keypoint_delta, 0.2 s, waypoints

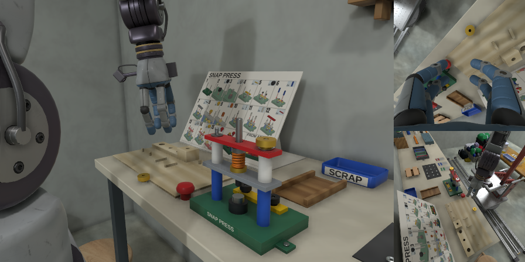R -83 128 634, 12 99 -1, 9 0 100, 42, tips 18 -29 147, 18 29 147, -18 29 147, -18 -29 147. Camera 1104, -1 22 97, 100 2 0

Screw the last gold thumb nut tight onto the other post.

R470530522529500525471500507t500500500i500500500m500500500r500500500
